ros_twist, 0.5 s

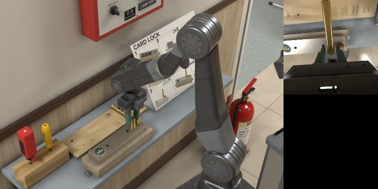R 444 88 116, 0 0 -100, 18 -98 0, 32. Base. Camera -528 785 1204, 62 -47 -63, -60 -80 1

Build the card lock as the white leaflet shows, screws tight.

twist: {linear: {x: -0.058, y: -0.011, z: 0.122}, angular: {x: 0.00, y: 0.00, z: 0.00}}
gripper: {position: 0.070}
cmd_vel: {linear: {x: 0.000, y: 0.000}, angular: {z: 0.000}}
